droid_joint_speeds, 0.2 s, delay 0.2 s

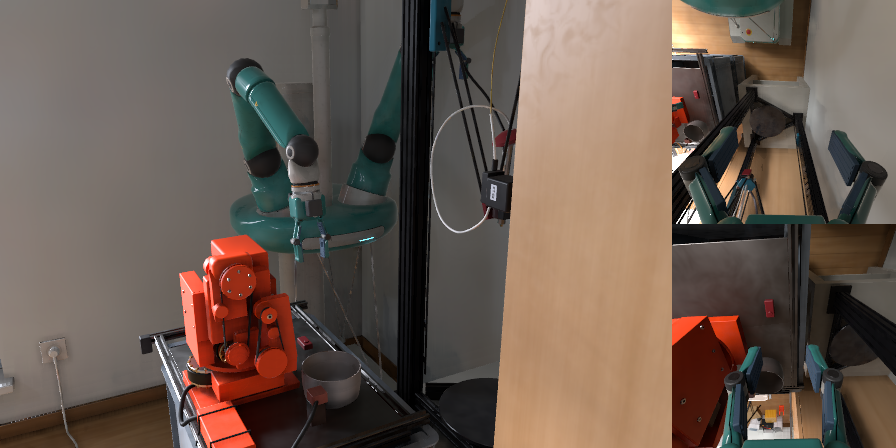R joints 2 32 98 -29 44 16, 543 -248 883, 15 0 -99, -1 100 0, 50. L joints -24 16 57 -20 115 17, 414 197 1243, 0 0 -100, 0 100 0, 96. Torso joints 498. Camera 1694 -723 1335, -87 40 -29, 43 90 -2

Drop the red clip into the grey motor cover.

[0.29, 0.36, 0.11, -0.58, -0.65, 0.37, 0.48, 0.00, 0.00, 0.00, 0.00, 0.00, 0.00, 0.00, 0.000]
